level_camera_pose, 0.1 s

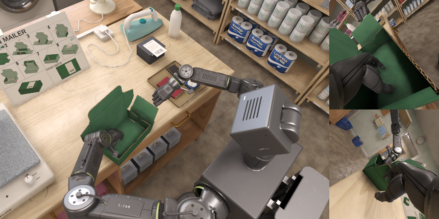R 49 1005 699, -47 87 -15, -51 -41 -76, 26, tips 13 13 104, 12 67 105, 5 36 62, -8 34 55, -18 33 50. L -118 1070 529, 0 100 1, -49 1 -87, 33, tips 13 -7 104, 13 -68 105, 6 -37 62, -8 -34 55, -18 -33 49. Base. Camera 1945, 7 83 56, 100 -9 0
R512751425453587485449459424026t500500500i500500500m500500500r500500500l500500500 L470767382500600501451501413033t500500500i500500500m500500500r500500500l500500500 B500500500

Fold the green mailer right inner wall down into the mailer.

R506747417461587471446452431026t501500500i500499500 L470770382500600500451500413040t500505500i500493500
